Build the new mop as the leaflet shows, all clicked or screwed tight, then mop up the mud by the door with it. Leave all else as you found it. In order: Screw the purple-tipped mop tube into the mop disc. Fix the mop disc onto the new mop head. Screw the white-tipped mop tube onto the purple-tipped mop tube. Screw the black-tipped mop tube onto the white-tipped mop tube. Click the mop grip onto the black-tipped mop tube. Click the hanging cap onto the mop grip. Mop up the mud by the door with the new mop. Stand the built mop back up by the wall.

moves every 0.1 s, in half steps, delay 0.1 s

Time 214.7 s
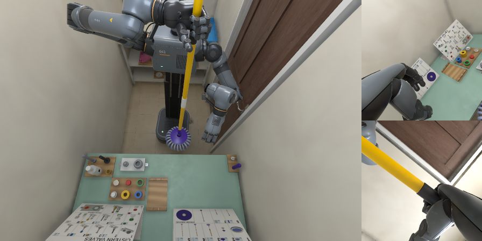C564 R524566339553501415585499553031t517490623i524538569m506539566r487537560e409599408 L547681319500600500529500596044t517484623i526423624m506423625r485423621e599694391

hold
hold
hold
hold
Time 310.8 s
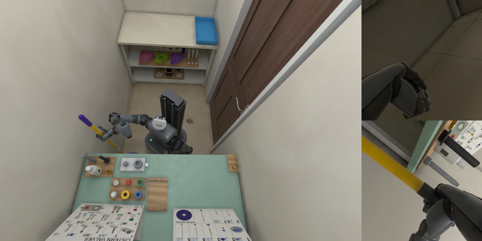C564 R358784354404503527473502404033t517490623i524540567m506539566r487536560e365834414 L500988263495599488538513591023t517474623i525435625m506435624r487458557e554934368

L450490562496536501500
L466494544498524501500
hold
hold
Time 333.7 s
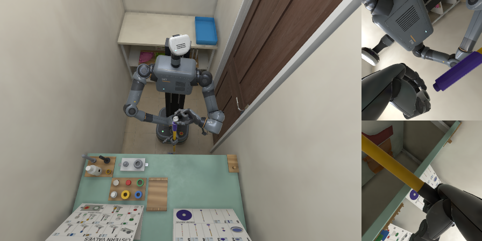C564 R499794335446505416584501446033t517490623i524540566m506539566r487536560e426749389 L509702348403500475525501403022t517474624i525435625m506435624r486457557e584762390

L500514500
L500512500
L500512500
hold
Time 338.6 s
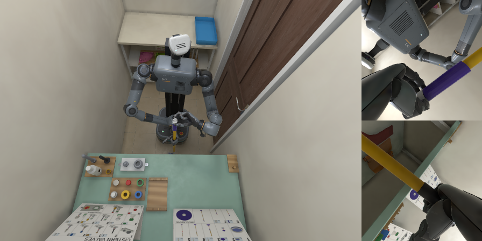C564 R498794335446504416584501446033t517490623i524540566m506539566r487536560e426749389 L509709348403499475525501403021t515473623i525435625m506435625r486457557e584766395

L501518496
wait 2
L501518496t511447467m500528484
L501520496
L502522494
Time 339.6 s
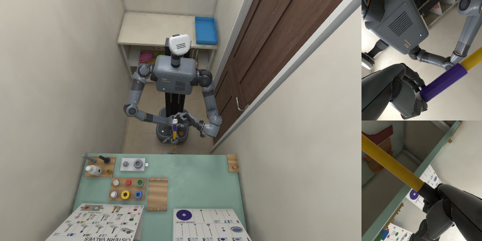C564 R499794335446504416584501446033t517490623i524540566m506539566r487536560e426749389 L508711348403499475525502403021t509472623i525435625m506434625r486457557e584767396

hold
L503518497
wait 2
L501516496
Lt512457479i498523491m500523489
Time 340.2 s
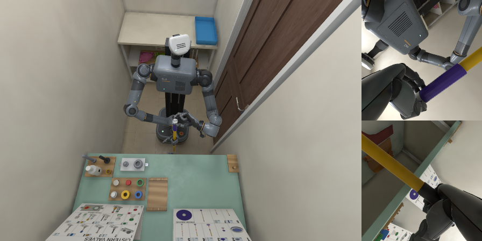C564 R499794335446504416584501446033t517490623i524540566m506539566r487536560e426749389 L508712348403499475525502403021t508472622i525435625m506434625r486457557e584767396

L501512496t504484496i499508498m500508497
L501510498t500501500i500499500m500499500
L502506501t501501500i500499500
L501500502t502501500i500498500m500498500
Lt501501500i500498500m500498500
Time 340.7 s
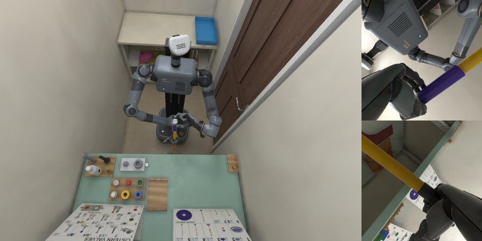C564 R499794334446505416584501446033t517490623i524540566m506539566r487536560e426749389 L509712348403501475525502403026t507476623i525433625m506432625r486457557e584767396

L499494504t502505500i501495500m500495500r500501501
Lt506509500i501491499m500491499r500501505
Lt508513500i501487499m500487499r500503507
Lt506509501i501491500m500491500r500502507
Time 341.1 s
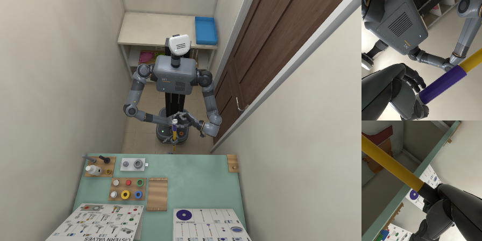C564 R499794334446505416584501446033t517490623i524540566m506539566r487536560e425749389 L508712348403501475525501403044t513484623i526424624m506423625r487459561e584767395

L502500501t503504501m500496500r500501505
L508500502499500502500
L515502505501500502500t501499500
L519500508501500502500r500500501
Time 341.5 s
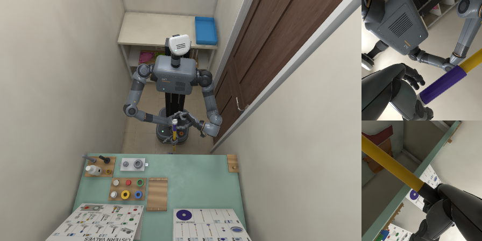C564 R498794334446505416584501446033t517490623i524540566m506539566r487536560e425749389 L510712349403500475525502403053t516488624i527419625m506419625r487460566e584767396

L519500506
L525498508
L531494509
L536490511
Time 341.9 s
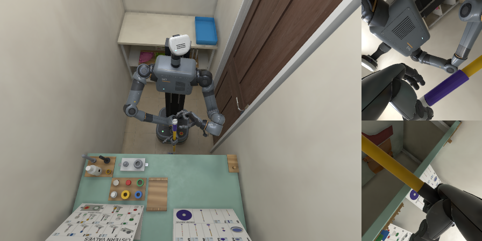C564 R499794334446505416584501446033t517490623i524540566m506539566r487536560e425749389 L515711350403499475525502403052t517488624i527419625m506419625r487460567e585768398

L540488512
L543486511
L541488510
L525492508
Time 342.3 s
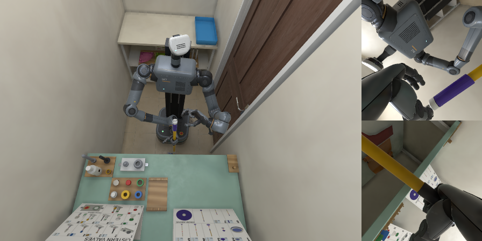C564 R499794334446505416584501446033t517490623i524540566m506539566r487536560e425749389 L523709352403499475525502403052t517488624i527419625m506419625r487460567e588767399

hold
hold
hold
hold
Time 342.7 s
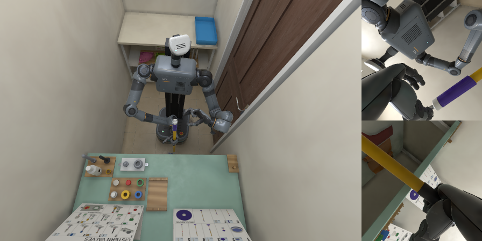C564 R499794334446505416584501446033t517490623i524540566m506539566r487536560e425749389 L525708353403499475525502403052t517488624i527419625m506419625r487460567e590767400

hold
Lt516494501i501490499m500496501r500500501
Lt542471494i503471494m500480502r500501515
Lt553448478i505453484m500455496r499474547
Lt537433461i505453476m500441481r494423546
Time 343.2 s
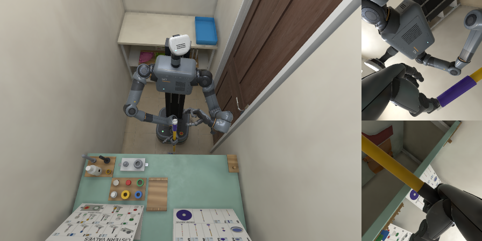C564 R499794334446505416584501446033t517490623i524540566m506539566r487536560e425749389 L525708353403499475525502403053t559463618i530390620m506397627r487459588e590767400

Lt503436456i503472482m500452476r492403516
Lt485458471i501488490r493426486
Lt486481488i501493493m500490490r497469482
Lt495495497r499490492
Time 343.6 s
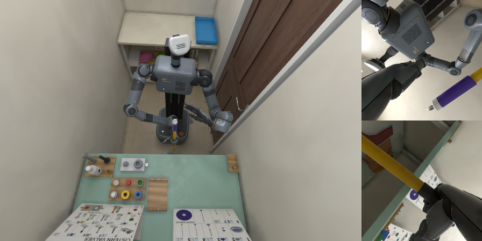C564 R499794334446505416584501446033t517490623i524540566m506539566r487536560e425749389 L525708353403499475525502403029t563400576i533360600m506349603r479363603e590767400

L499498502501500498500t495496498r499494494
L495488503509500490500t495497499i500498497r499495495
L488478505520498481500
L482474505524498476500t499500500i500499499e530460471
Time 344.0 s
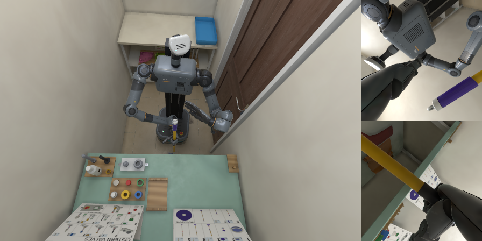C564 R499794334446505416584501446033t517490623i524540566m506539566r487536560e426749389 L524706353404508475526507404028t559397574i533356596m506347601r478356597e592764397

L480474504524498476500t499500500i500501501
L480476502524498476500
L479478500526498477500
L480480498526498477500
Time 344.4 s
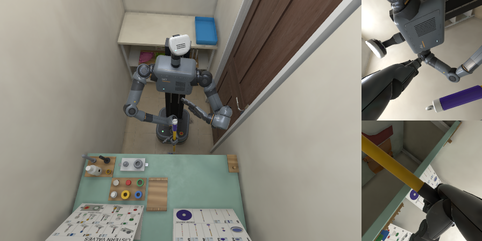C564 R499794334446505416584501446033t517490623i524540566m506539566r487536560e426749389 L521702354407528477529518406028t558397574i533357597m506347601r478356597e596757392

L478482497524498476500
L477486499524498476500
L477488499524496476500
L478490497524496476500
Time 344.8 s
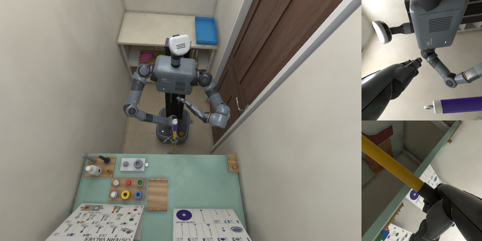C564 R499794334446505416584501446033t517490623i524540566m506539566r487536560e426749389 L515699353415550483536531412028t558397574i533357597m506347601r478356597e598745384

L476492497524498476500
L476496497524498476500
L476498497524498476500
L478498497524498476500
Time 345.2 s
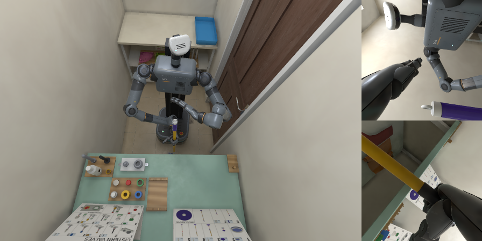C564 R499794334446505416584501446033t517490623i524540566m506539566r487536560e426749389 L511699352426567493544540419028t558397574i533357597m506347601r478356597e596736378

L480500498524498476500e495464482
L480504498524498476500
L480506498524498476500
L479506500524498476500
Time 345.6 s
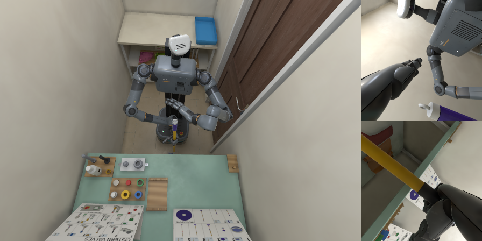C564 R499794335446505416584501446033t517490623i524540566m506539566r487536560e426749389 L507700352440580506553545428028t558397574i533357597m506347601r478356597e594729374

L481508500524498476500
L482510503524498476500
L484512504524496478500
L486514504524496476500
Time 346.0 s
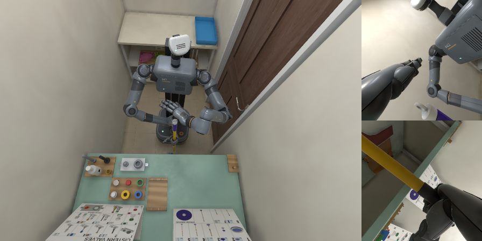C564 R499794334446505416584501446033t517490623i524540566m506539566r487536560e426749389 L504702353453586519561547436028t558397574i533357597m506347601r478356597e591725371

L488512505524498478500
L493508504514500488500
L496502501506500495500
hold
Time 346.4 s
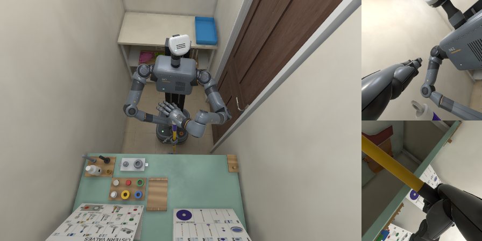C564 R498794334446505416584501446033t517490623i524540566m506539566r487536560e425749389 L502705354464588531568547443028t558397574i533357597m506347601r478356597e588723369

hold
L501500502
L501506502
L502518501
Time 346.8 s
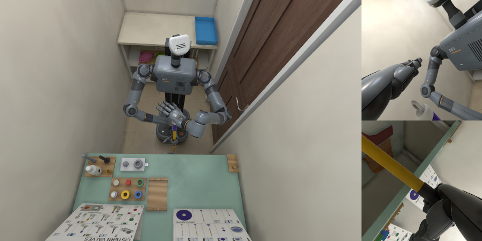C564 R499794334446505416584501446033t517490623i524540566m506539566r487536560e425749389 L502705354464588531568547443028t558397574i533357597m506347601r478356597e588723369

L502526501
L502528501
L502528501
L502526501e510508507
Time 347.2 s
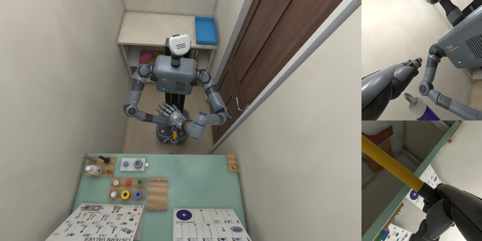C564 R499794334446505416584501446033t517490623i524540566m506539566r487536560e425749389 L503711354464588530568547443028t558397574i533357597m506347601r478356597e590727371

L501520502
L501510502
hold
hold
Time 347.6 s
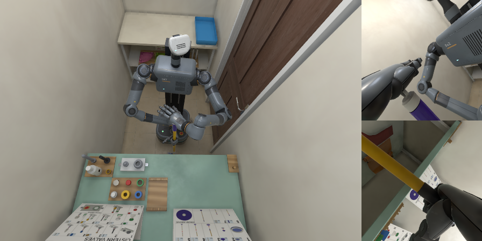C564 R499794334446505416584501446033t517490623i524540566m506539566r487536560e426749389 L503714354464588531568547443028t558397574i533357597m506347601r478356597e591728372

L500500500
L500504500
L500510500
L499514502
L499514502
L499514502
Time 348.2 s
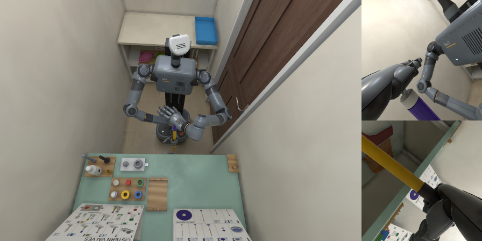C564 R499794334446505416584501446033t517490623i524540566m506539566r487536560e426749389 L503716354464588531568547443028t558397574i533357597m506347601r478356597e591729372

L500514500
L500514500
L500516500
L500520500500500500500
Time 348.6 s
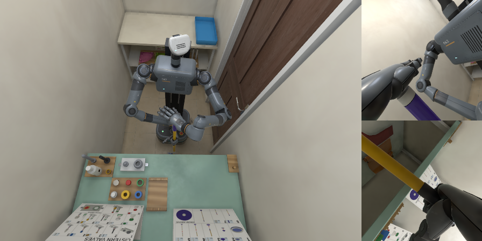C564 R499794335446505416584501446033t517490623i524540566m506539566r487536560e426749389 L503718354464588530567547443028t558397574i533357597m506347601r478356597e591730373

L502524501
L502526499
L501526496
L501528496
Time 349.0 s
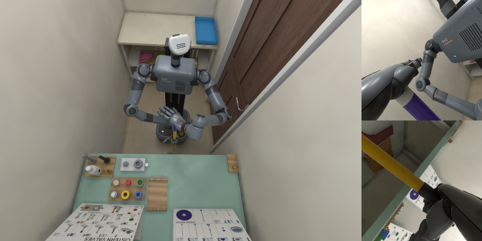C564 R499794335446504416584501446033t517490623i524540566m506539566r487536560e426749389 L503719354464589528568545442028t558397574i533357597m506347601r478356597e592730373

L501530496
L501532496
hold
hold
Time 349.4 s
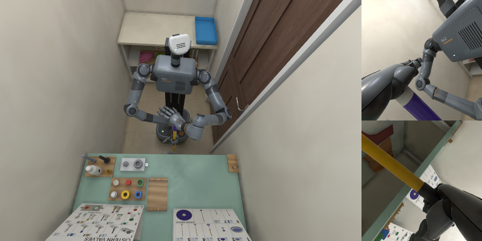C564 R499794335445504416584501445033t517490623i524540566m506539566r487536560e426749389 L503719354465590527568544441028t558397574i533357597m506347601r478356597e592730373

L501520496506498502500
L501506496
L501494498503500503500
L499478502
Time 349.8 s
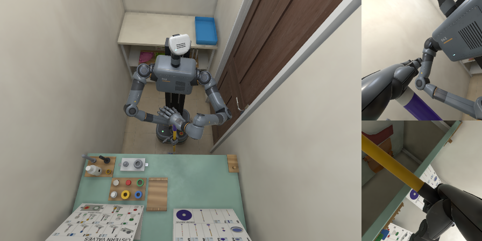C564 R499794335446504416584501446033t517490623i524540566m506539566r487536560e426749389 L503719354465590527568544442028t558397574i533357597m506347601r478356597e592730373

L499450504501500502500
L501426504
L501414504
L499410504500500500500e481444480
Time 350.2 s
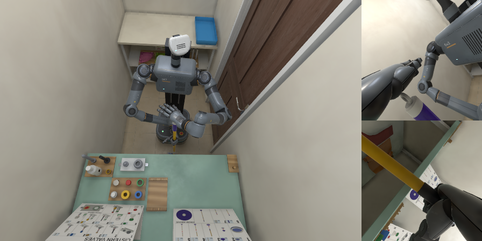C564 R499794335446505416584501446033t517490623i524540566m506539566r487536560e426749389 L503707354464590527568544441028t558397574i533357597m506347601r478356597e589723370

L499406502e481440481
L499412502e479448485
L499444502e486466491
hold
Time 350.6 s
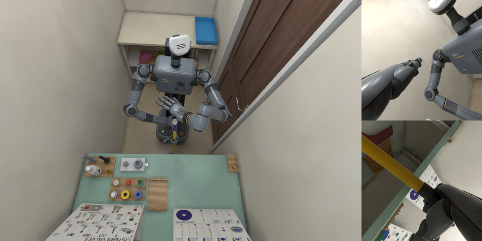C564 R499794334446505416584501446033t517490623i524540566m506539566r487536560e425749389 L503690354464590527568544441028t558397574i533357597m506347601r478356597e586714367

hold
L502502501
hold
hold
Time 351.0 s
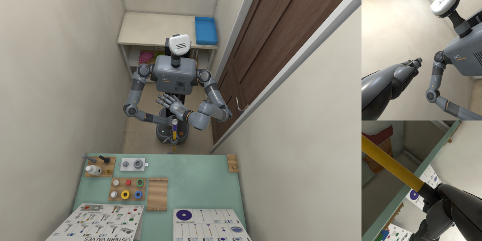C564 R499794334446505416584501446033t517490623i524540566m506539566r487536560e426749389 L503688354464590527568544441028t558397574i533357597m506347601r478356597e585712367

Lt503502501i500501502m500500501
Lt519519511i499509510m500506506r500502502
Lt521547530i498521519m500521517r501511510
Lt500575544i497529522m500532520r502519516
Lt457589539i497527516m500537515r503526518
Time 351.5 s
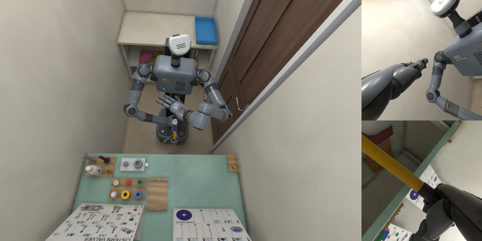C564 R499794334446505416584501446033t517490623i524540566m506539566r487536560e426749389 L503688354464590527568544441043t578426593i532371611m506361613r479362603e585713367

Lt444568522i498517509m500526508r502520512
Lt458544503r502518508
Lm500504501r501511504
Lt489509497m500501500
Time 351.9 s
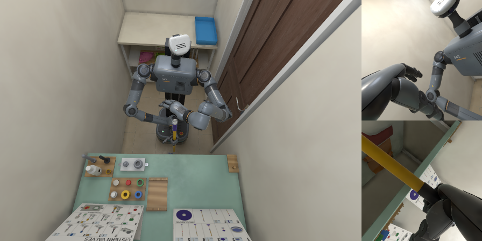C564 R499794334446505416584501446033t517490623i524540566m506539566r487536560e426749389 L503688354464590527568544441096t525508624i529393623m506392625r482389620e585713367

L499488502t493494501i499506502m500506500r501508501
L499470502t495486502i499511502m500511500r501512500
L499456502t498486501i499510501m500511500r501512500
L499452502i499511500m500511500r501512500
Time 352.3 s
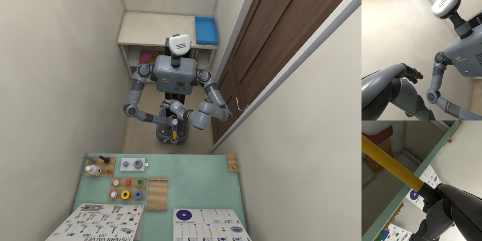C564 R499794334446505416584501446033t517490623i524540566m506539566r487536560e426749389 L503684354464590527568544441085t517503624i528402625m506401625r483402621e583709366

L498480487496496499500i499509500m500511500r501512500
L494530458487486496500t500501499i499510500m500512500r501512500
L490566438481480494500t500513498i499510500m500512500r501512500
L490576430481478494500i499509500m500506500r500505500
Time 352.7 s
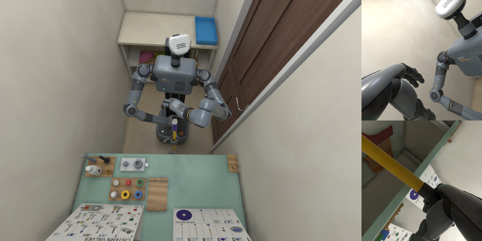C564 R498794335446505416584501446033t517490623i524540566m506539566r487536560e426749389 L502684348465592519572539443066t517498624i527414625m506415625r484417621e583709366

L490576432479478494500i500503500m500505500r500504500e519520508
L491576434478476495500t500501500m500501500r500502500e520520508
R501486502 L492578437478476497500t500483503i500507499m500505499e524528511
R503464503 L492578437476476497500t500497500i500503499m500502499
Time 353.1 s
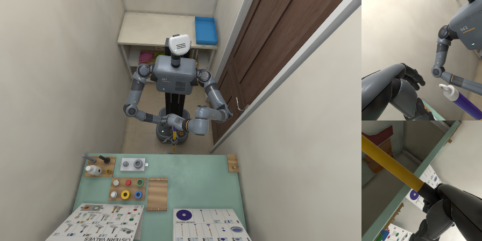C564 R499794334446505416584501446033t517490623i524540566m506539566r487536560e425749389 L500699335467594502581530450071t517508623i527420625m506421625r485422621e586712367

R505446504500500500500 L492578437476474497500t500495499i500502500m500502500
R506440506 L494580438477474501500t500496498
R505440506 L495582440476474503500t500492499
R505442506e493476489 L497582443475474505500t500489500
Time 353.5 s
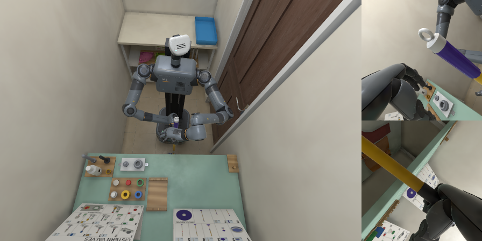C564 R500783335446504416584501446032t517490623i524540567m506539566r487536560e423745388 L498719318470593478591521464057t517497624i526423625m506423625r485422621e591721370

R498448508e490474491 L499582443477472508500t500490500i500501500
R484454512501500498500 L500582446476472509500t501475497i499514497m500507498
R465466519502502499500 L501578450477472514500t500498500i500500499m500499500
R447476523 L503574455478474516500t500497500i500499500m500499500
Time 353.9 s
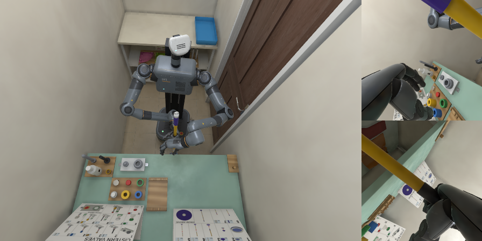C564 R498773337446504416584501446033t517490623i524540566m506539566r487536560e418740388 L499736305472586457596520479033t517478623i526430624m506427624r485422621e595732375

R433486528502502501500 L507570463483474520500t500506501i501492501m500496501
R423494533500504500500e438474531 L511566472486474525500t500502500
R416498535e438470538 L516562482492476527500
R416498535502504501500e436468543 L521556492496476528500
